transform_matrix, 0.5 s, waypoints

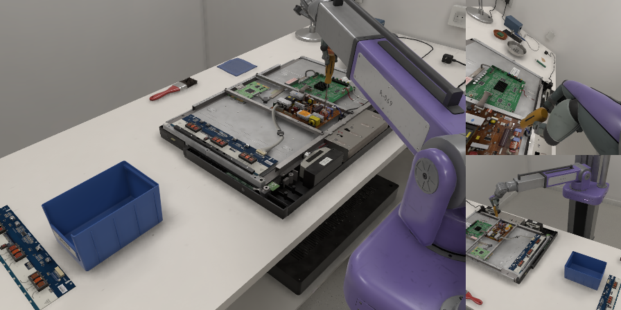R 609 -460 1049, 1 2 -100, -26 -97 -2, 3, tips 15 29 122, 16 61 122, 7 33 70, -8 29 64, -18 31 57. Camera -45 626 1596, 57 -56 -59, -71 -70 -2
matrix: 0.967 -0.255 0.014 0.609 -0.255 -0.967 0.021 -0.460 0.008 -0.024 -1.000 1.049; gripper: 0.003; thumb: 0.015 0.029 0.122; index: 0.016 0.061 0.122; middle: 0.007 0.033 0.070; ring: -0.008 0.029 0.064; little: -0.018 0.031 0.057

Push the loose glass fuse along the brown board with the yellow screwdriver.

matrix: 0.967 -0.255 0.012 0.609 -0.255 -0.967 0.020 -0.461 0.007 -0.023 -1.000 1.049; gripper: 0.000; thumb: 0.019 0.061 0.106; index: 0.022 0.028 0.107; middle: 0.007 0.033 0.071; little: -0.017 0.031 0.057
